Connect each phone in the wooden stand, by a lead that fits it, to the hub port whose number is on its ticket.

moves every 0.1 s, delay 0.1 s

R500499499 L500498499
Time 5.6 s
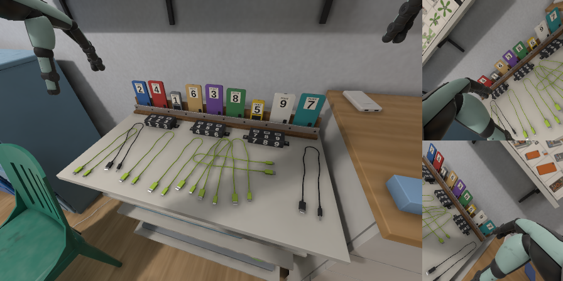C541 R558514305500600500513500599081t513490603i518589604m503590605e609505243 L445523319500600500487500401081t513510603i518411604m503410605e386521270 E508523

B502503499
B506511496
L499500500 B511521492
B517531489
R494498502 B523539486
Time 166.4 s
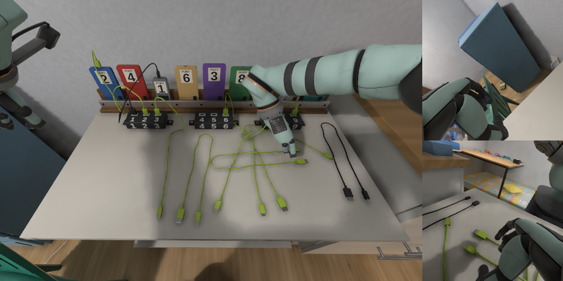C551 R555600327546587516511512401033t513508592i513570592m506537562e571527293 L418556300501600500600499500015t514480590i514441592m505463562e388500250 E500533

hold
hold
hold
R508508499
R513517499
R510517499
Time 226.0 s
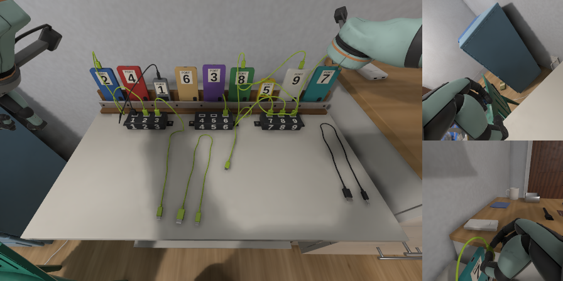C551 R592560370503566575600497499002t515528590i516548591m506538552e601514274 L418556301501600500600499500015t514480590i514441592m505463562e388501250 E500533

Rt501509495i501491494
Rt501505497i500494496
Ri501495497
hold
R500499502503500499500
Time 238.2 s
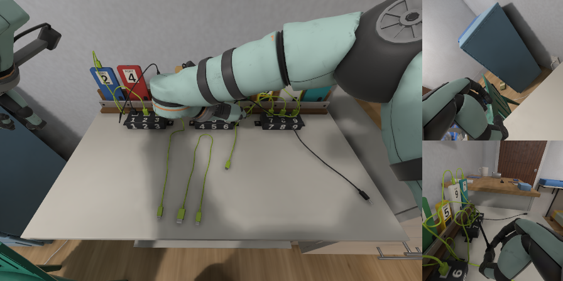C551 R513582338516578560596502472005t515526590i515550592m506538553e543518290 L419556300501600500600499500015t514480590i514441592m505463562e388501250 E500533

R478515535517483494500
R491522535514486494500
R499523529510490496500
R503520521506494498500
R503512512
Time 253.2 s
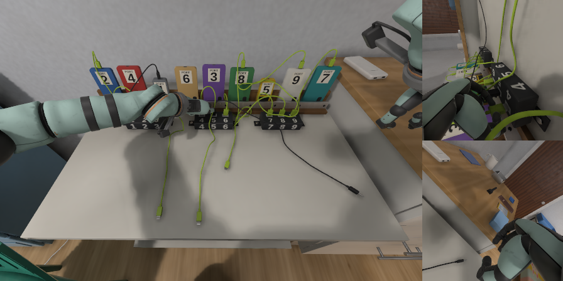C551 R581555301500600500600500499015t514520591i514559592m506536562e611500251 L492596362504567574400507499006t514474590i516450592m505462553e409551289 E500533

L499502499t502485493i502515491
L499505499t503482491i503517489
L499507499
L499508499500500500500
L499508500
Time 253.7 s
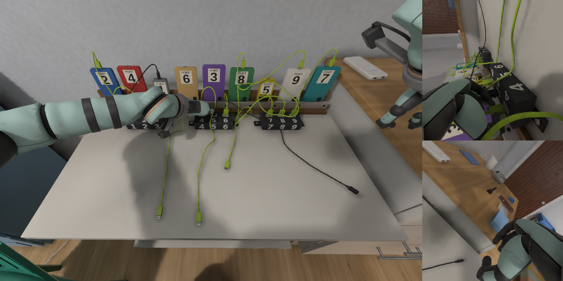C551 R581555301500600500600500499015t514520591i514559592m506536562e611500251 L492597362505567574400508499005t513474590i515450592m505462553e409552289 E500533

L499507501
L499506500
L499507500
L499507500
L499508500
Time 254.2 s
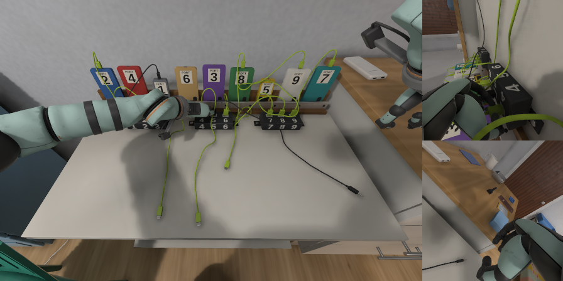C551 R581556302500600500600500499015t514520591i514559592m506536562e611500252 L492599362505567574400508500005t512474590i515450592m505462553e409554289 E500533

L499508500
hold
L499507500
hold
hold
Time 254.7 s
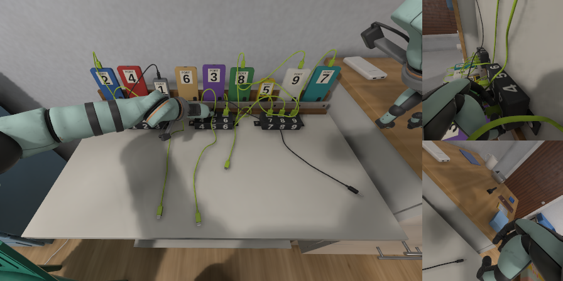C551 R581556302500600500600500499015t514520591i514559592m506536562e611500252 L492600362505567574400508500005t511474590i515450592m505462553e409555289 E500533

L500501500t505483492i503517489
L499502500t504491496i501509494m500501503
Lt503501499i499497498m500502506e501506500
L499502498t503506502i499492500m500500506
L500498488500500501500t503507502i499491500m500500505
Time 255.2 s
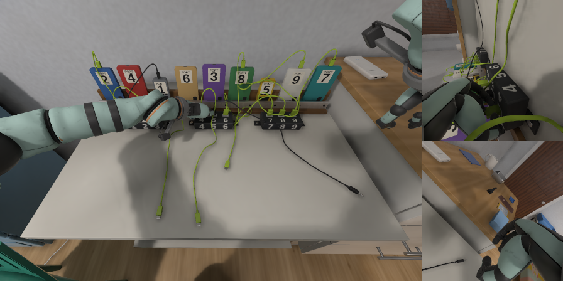C551 R581555301500600500600500499015t514520591i514559592m506536562e611500251 L492600361505567574400508500006t512474589i515449591m505464557e409555288 E500533

L500492477500502503500i499491501m500500504e490505494
L497488471498508509500t500502499i499496500m500500503e490489496
L494485469495515515500t500500499i500499500e494467499
L491485473494518518500i500501500
L487485478494519519500
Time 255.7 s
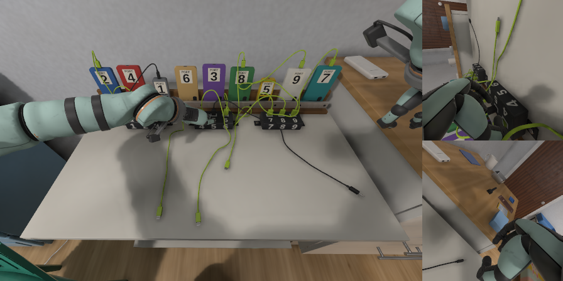C551 R581555301500600500600500499015t514520591i514559592m506536562e611500251 L490595349505571570401491515016t514480590i514440592m505463562e404550286 E500533

L482486481494520519500i500501500
L479486483493521518500i500501500
L478485485493521517500
L477485485493521517500
L477486485493521517500
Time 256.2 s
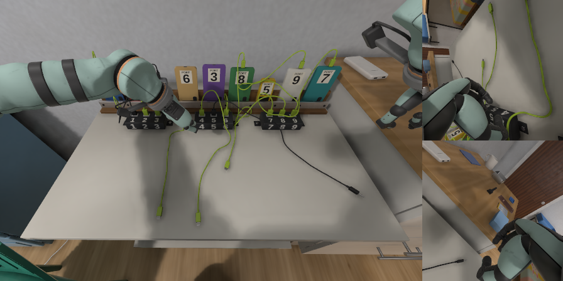C551 R581555301500600500600500499015t514520591i514559592m506536562e611500251 L480588339504579561422464552015t514480590i514441591m505463562e403535284 E500533

L477486486493522516500
L476485486494522515500
L476485485494522515500
L476486486493523515500
L477486486493524514500
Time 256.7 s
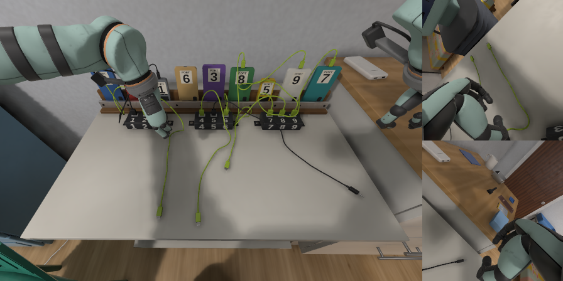C551 R581555301500600500600500499015t514520591i514559592m506536562e611500251 L467582331504587550463455581015t514480590i514441591m505463562e404525283 E500533

L477485486494524513500
L476485486494524513500
L477486485493524512500
L477486485493524511500
L476486485494525511500
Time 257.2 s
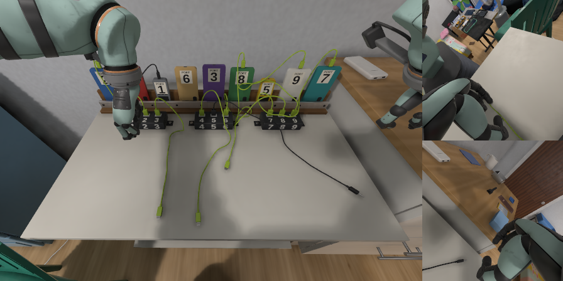C551 R581555301500600500600500499015t514520591i514559592m506536562e611500251 L455576324504592539509461592015t514480590i514441591m505463562e406515280 E500533

L476486486494525510500
L476486486493525509500
L476486485493525509500
L476485485494525508500
L477485485494526507500
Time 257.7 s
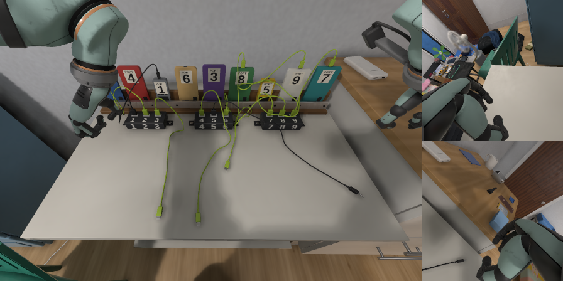C551 R581555301500600500600500499015t514520591i514559592m506536562e611500251 L441568315503597525561479577015t514480590i514441591m505463562e405505273 E500533

L476486485493526507500
L476486486493526506500
L476486486493526505500e488491481
L476486485493527504500e482499481
L477487485493526503500e479504480
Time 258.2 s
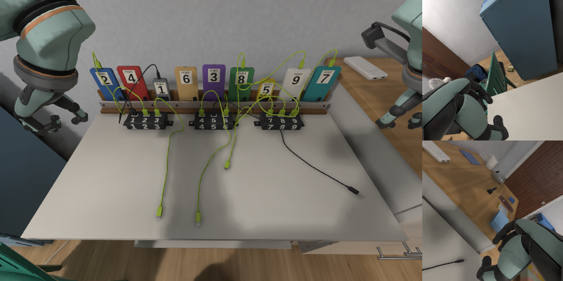C551 R581556301500600500600500499015t514520591i514559592m506536562e611500251 L428561307502599511592493539015t514480590i514441591m505463562e400498263 E500533

L478487487494525503500e479506480
L481489489495521503500e482506482
L485491490495516502500e486505485
L492495494497509501500e492504493
L498497498
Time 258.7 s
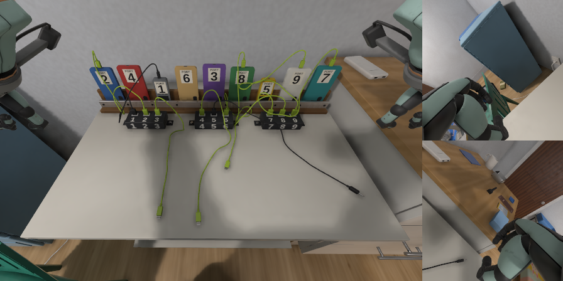C551 R581555301500600500600500499015t514520591i514559592m506536562e611500251 L418556301501600501600499501015t514480590i514441591m505463562e389500251 E500533

hold
L500499499500500500500
B500500499
B500500491
B500500476
B500500459
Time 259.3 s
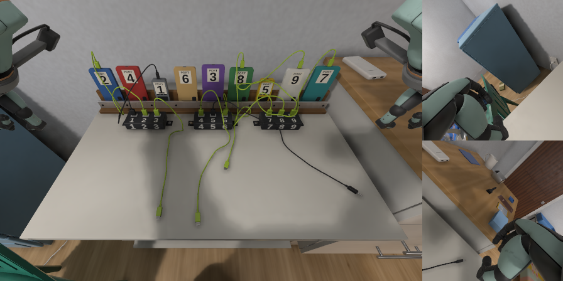C551 R581555301500600500600500499015t514520591i514559592m506536562e611500250 L418556301501600500600499500015t514480590i514441591m505463562e388501251 E500533

B500500446
B500500438
B500500435
B500500437
L500498498 B500500444
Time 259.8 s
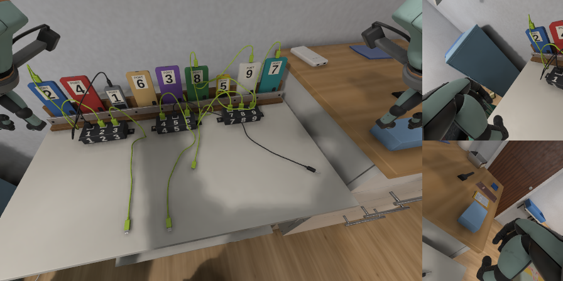C551 R581556301500600500600500499015t514520591i514559592m506536562e611500251 L418556301501600500600499500015t514480590i514441591m505463562e388501250 E500533

B500500455
B500500470
hold
hold
hold
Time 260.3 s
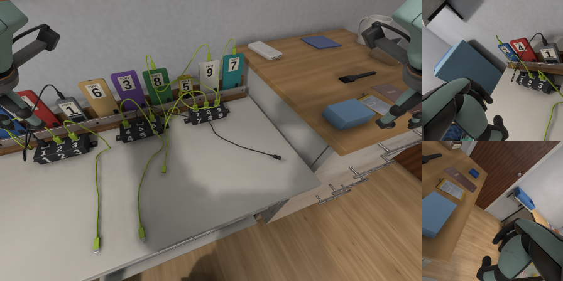C551 R581556301500600500600500499015t514520591i514559592m506536562e610500251 L418556300501600500600499500015t514480590i514441591m505463562e387500250 E500533

hold
hold
hold
E508500
E529500
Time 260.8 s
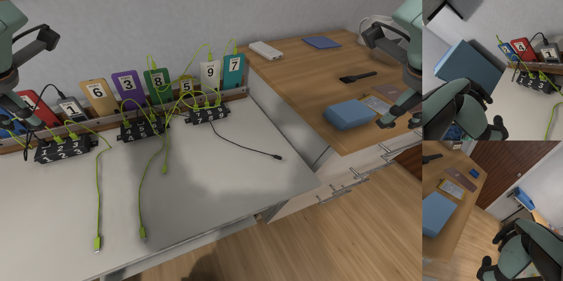C551 R581556301500600500600500499015t514520591i514559592m506536562e611500251 L418556301501600500600499500015t514480590i514441591m505463562e388501250 E500533

E552500
E563500
E552500
hold
hold
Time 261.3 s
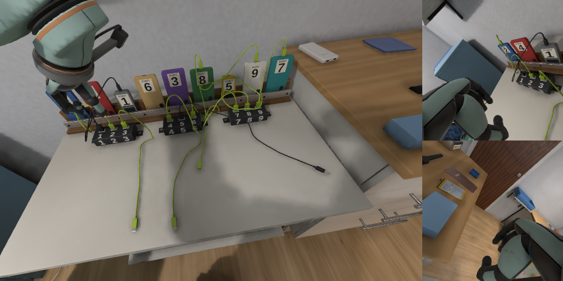C550 R596556281500600500597500477015t514520591i514559592m506536562e614500226 L437556317501600500597499477015t514480590i514441591m505463562e396501275 E513533

hold
hold
hold
hold
L502500499499500500500
L511509499496500501500t500499500i500501500
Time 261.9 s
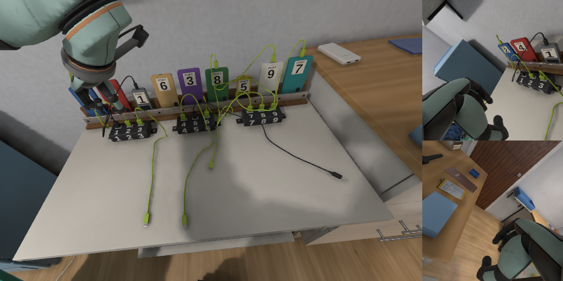C550 R598556277500600500596500473015t514520591i514559592m506536562e614500221 L441556320501600500596499473015t514480590i514441591m505463562e398501279 E516533

L522519499492500502500t500496499i501505499m500500499
L531526500489499503500t500499500i500501500m499500500
L536530499487499503500t500496499i500504499m500500499
L537531499487499503500t500500501i500499501m500500501
L537531499487499503500
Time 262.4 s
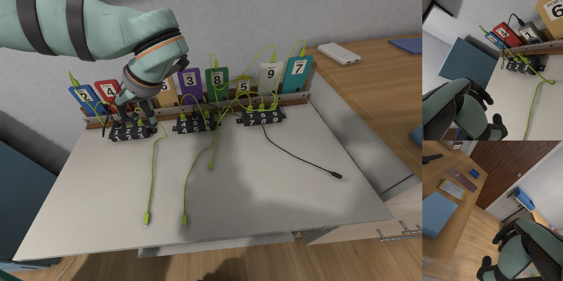C550 R598556277500600500596500473015t514520591i514559592m506536562e613500221 L456570319495598481597500474010t514477590i515445591m505463562e413502291 E516533

L537531498487500503500
L537531498487500503500
L537531499487499502500
L537531499487499502500
L534529499488499503500
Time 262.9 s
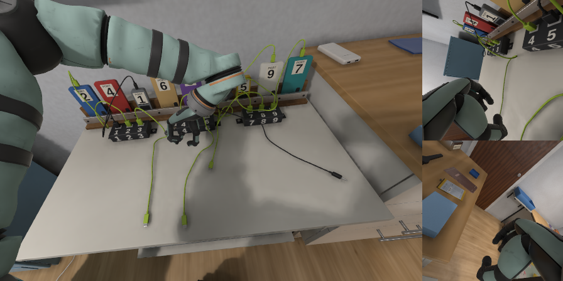C550 R598556277500600500596500473015t514520591i514559592m506536562e613500221 L476587318489589456597500476012t514478591i515443592m505463563e440514305 E516533

L531527499490500502500
L524522499494500501500
L516516499497500500500
L507508499
L501502499
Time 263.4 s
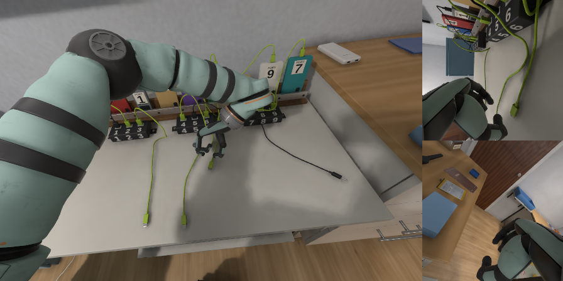C550 R598556277500600500596500473015t514520591i514559592m506536562e613500220 L490600317486582444597500476012t514478591i515443592m505463563e460527307 E516533

hold
hold
L498509497500497500500
L497519496500495500500
L496520497
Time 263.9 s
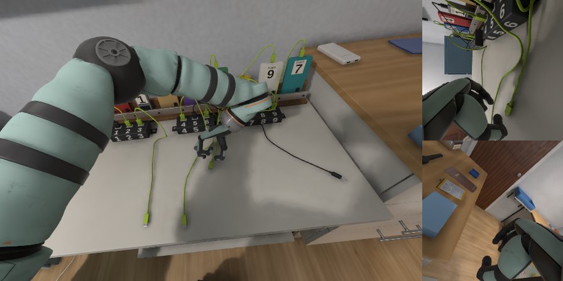C550 R598556277500600500596500473015t514520591i514559592m506536562e613500221 L490603317488582444598500479012t514478591i515443592m505463563e460529308 E516533

L497516498500499500500
L499508498
hold
hold
hold
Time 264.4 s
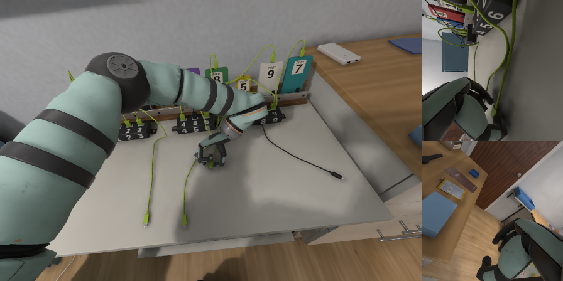C550 R598556277500600500596500473015t514520591i514559592m506536562e613500221 L489609317489582444598500481012t514478591i514443592m505463563e460534309 E516533

Lt500497500i500503500
Lt500495500i500505500
Li501505500
Li501505500
Li501505500
Lt500499500i500505500
Lt500498500i500505500
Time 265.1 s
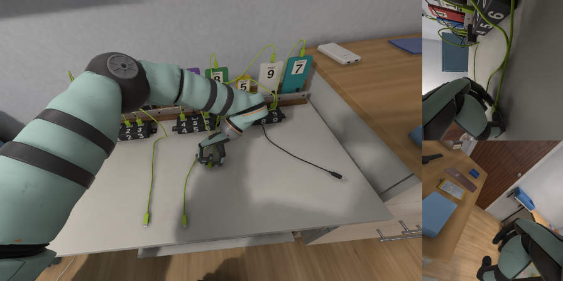C550 R598556277500600500596500473015t514520591i514559592m506536562e613500221 L489609317489582444598500481004t514473591i515449592m505463563e460534309 E516533

Lt501500499i501503499m500500499
Lt502493495i502508495m500500497
Lt502486492i503513491
L499497499m500500497
L498485499503500499500t501486493i502513492m500500497e494495501
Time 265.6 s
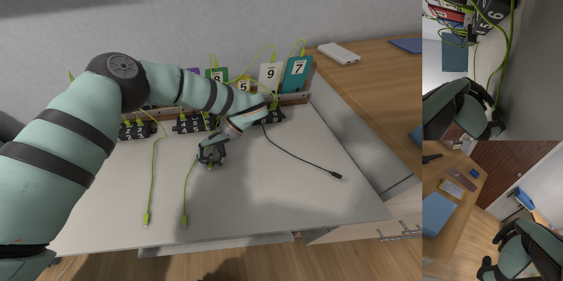C550 R598556277500600500596500473015t514520591i514559592m506536562e613500221 L489609316489582444598500481002t515472590i516451591m505463560e460534309 E516533

L497472500507501497500t501490495i502510494e486482500
L491461504514502494500t500493497i501507496m500500497
L486454509521502493500t501492496i501509495
L483452513524503492500t501490495i502511494m500500498
L481453515525504492500t501488493i502512492m500500498
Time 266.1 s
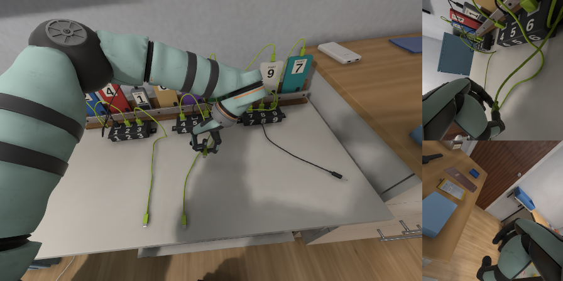C550 R598556277500600500596500473015t514520591i514559592m506536562e613500220 L486593319494593463598497478002t515472590i515452591m505463556e448521307 E516533

L480453515526504492500t501486492i502513491m500500498
L480454516526504493500t502486492i500514490
L479457517525503494500t503484492i501516490m500499498
L477460518525503494500e465488484
L474467523526503494500
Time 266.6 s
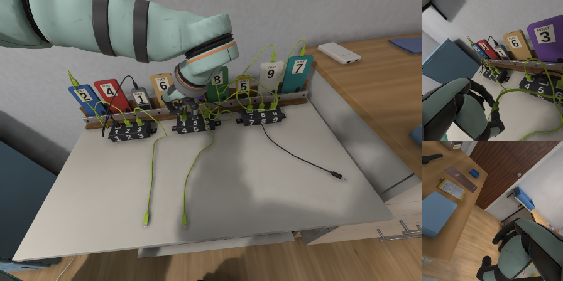C550 R598556277500600500596500473015t514520591i514559592m506536562e613500221 L476569330508599511595495469002t514472590i516452592m505463553e427505298 E516533

L471475528526502495500
L469482532523493499500t502483490i504516489
L470486535519483501500
L474492537518479501500
L479498538518479501500e519502510
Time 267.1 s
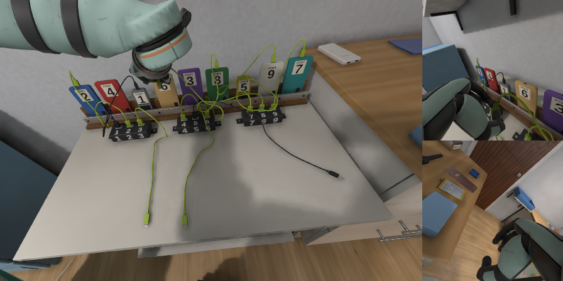C550 R598556277500600500596500473015t514520591i514559592m506536562e614500221 L463556346512586550596502473002t515472590i515452592m505462552e414504293 E516533

L486506537517482500500e524506514
L492512534516486499500e527511517
L495515526510491499500e522511514
L497514517504496499500
L499509507
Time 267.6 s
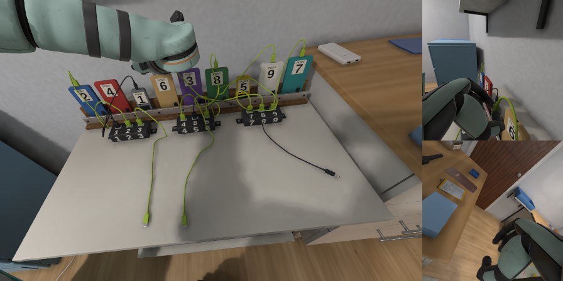C550 R598556277500600500596500473015t514520591i514559592m506536562e613500220 L453559368492566574600504507002t515472590i515452592m505462552e423507298 E516533

L500503501501500500500t501485491i503515490
Lt501489494i503511493
Lt500492496i501508495
Li502508495
hold
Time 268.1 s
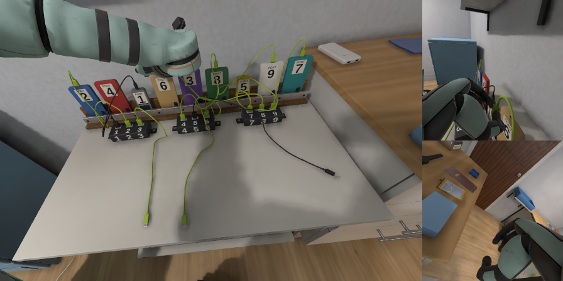C550 R598556277500600500596500473015t514520591i514559592m506536562e613500220 L453562370491565575600504508002t515472590i515452592m505462552e425508300 E516533

L499499504503500500500t501493497i502507496
L498500514508500500500t501494498i501507496
L498502520510500499500
L498504518510501499500e509509507
L498504512508501500500t501493497i501508495e509504504
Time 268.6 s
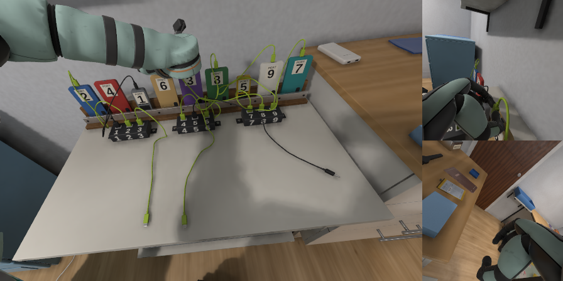C550 R598556277500600500596500473015t514520591i514559592m506536562e613500221 L453562376492558581600502509002t514472590i516452592m505462552e426511302 E516533

Lt501492497
Lt501493497
Lt501495498i501505497
hold
hold
L499499499
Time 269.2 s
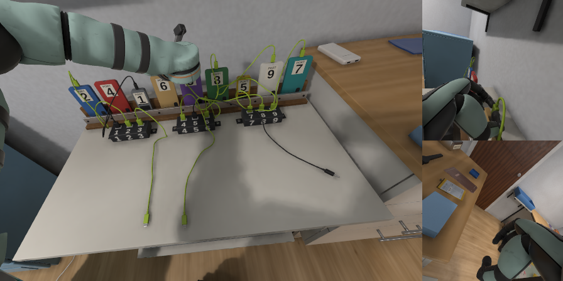C550 R598556277500600500596500473015t514520591i514559592m506536562e613500221 L452564379492552585600502508002t514472590i515452592m505462552e428512302 E516533

L499500499
L499501499
L499501499
L499502499
L499502499
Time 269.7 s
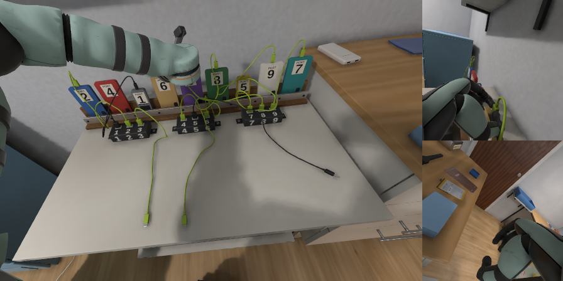C550 R598556277500600500596500473015t514520591i514559592m506536562e613500221 L452565379492553585600502508002t514472590i515452592m505462552e428512303 E516533

L499501500
L499502501i501506496
Lt501493498i501507496
L499501500t501492497i502508496
Lt501491496i502509495
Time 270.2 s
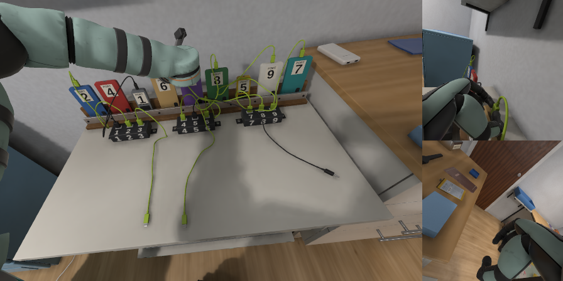C550 R598556277500600500596500473015t514520591i514559592m506536562e613500221 L452565380492552585600502508003t514472590i515452591m505462552e428513303 E516533

Lt501490495i502510494
hold
L499501500t502485493i502514491
L500502500t502483491i502516489
L500503500
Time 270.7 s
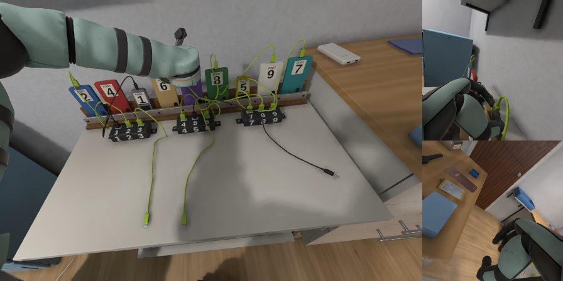C550 R598556277500600500596500473015t514520591i514559592m506536562e613500221 L452566380492552585600502508002t515472590i517452591m505462552e428513303 E516533

L498504500
hold
hold
L499504500
L499505500
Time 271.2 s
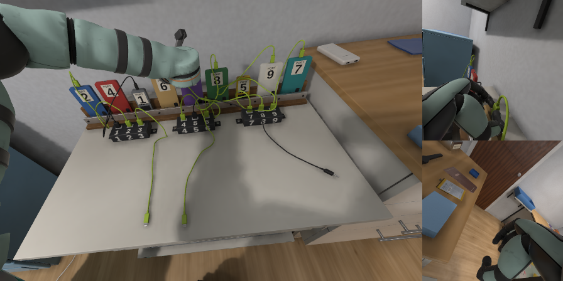C550 R598556277500600500596500473015t514520591i514559592m506536562e613500222 L452566380492552585600502508003t516472590i516452591m505462552e428514304 E516533

hold
hold
hold
hold
hold
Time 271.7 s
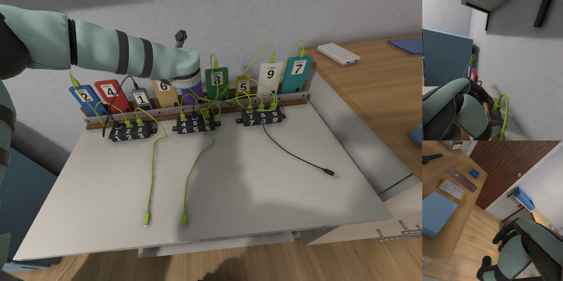C550 R598556277500600500596500473015t514520591i514559592m506536562e613500221 L452567380492552585600502508003t517472590i515452591m505462552e428514304 E516533

L499504501502499500500
L499506500503499500500
L499506500
L499505501
L499505501
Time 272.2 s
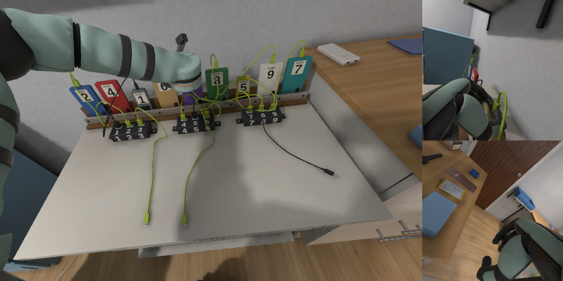C550 R598556277500600500596500473015t514520591i514559592m506536562e613500221 L452568380492550586600502509002t518472590i515452591m505462552e429515305 E516533

L499505501
L499505501t498483491
L498505501
L498506501
L498507501500500500500
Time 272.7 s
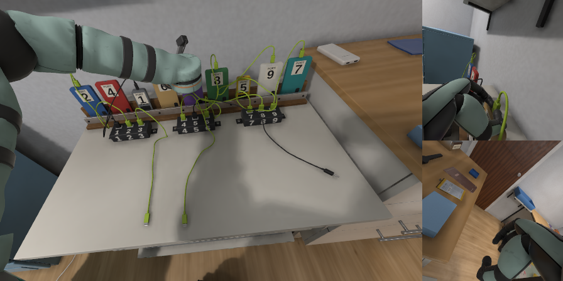C550 R598556277500600500596500473015t514520591i514559592m506536562e613500222 L452568380492550586600502508002t517472590i515452591m505462552e429515305 E516533

hold
Lt499483490
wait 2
L499501501t499491496i501509496
Lt499500500i500501500
Lt500501500i500499500
